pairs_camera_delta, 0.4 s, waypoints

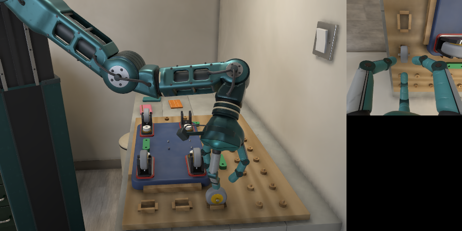R 113 148 720, 1 92 40, 44 -36 82, 40, tips 0 -28 152, 25 14 153, -25 14 153. Base. Camera 1323, -1 -92 -40

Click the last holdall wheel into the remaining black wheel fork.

position x=+0 y=+31 z=+13 rotation rx=-0.7 ry=+0.1 rz=-0.1 grip=+1 thumb thumb_x=+0 thumb_y=+0 thumb_z=+0 index index_x=+0 index_y=+0 index_z=+0 | base forward=+0 left=+0 turn_left=+0.0
